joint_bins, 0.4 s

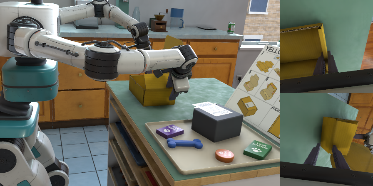R joints 84 49 -87 78 -53 62 -163, 568 -149 72, 12 72 -68, -5 69 72, 45. L joints 105 23 -111 90 -91 70 -108, 553 98 27, 27 2 -96, -8 100 0, 9. Torso joints 336. Base. Camera 187 -1207 433, 22 92 -32, 97 -22 6

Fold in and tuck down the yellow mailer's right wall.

139 127 117 143 123 112 144 83 128 128 128 128 128 128 128 12 128 128 128 128
